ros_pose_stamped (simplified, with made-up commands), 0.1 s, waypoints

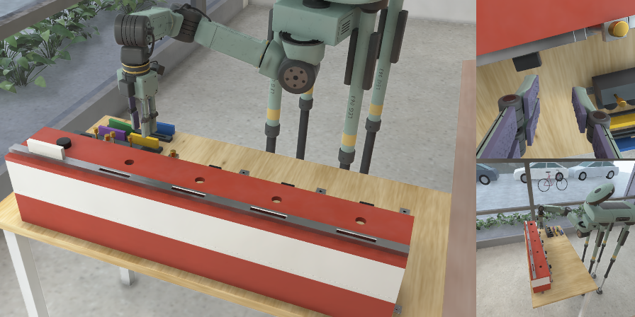R 687 -192 995, 0 1 -100, -3 -100 -1, 34. Base. Camera 1514 627 1679, -69 -45 -56, -55 83 2
pose: {position: {x: 0.6866, y: -0.1924, z: 0.9951}, orientation: {x: -1.000, y: 0.014, z: 0.002, w: 0.003}}
gripper: {position: 0.0339}
base: {forward: 0.0000, left: 0.0000, turn_left: 0.000}

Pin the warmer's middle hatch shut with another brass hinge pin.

pose: {position: {x: 0.6700, y: -0.2756, z: 0.9651}, orientation: {x: -0.994, y: 0.113, z: 0.002, w: 0.002}}
base: {forward: -0.0003, left: -0.0004, turn_left: 0.000}
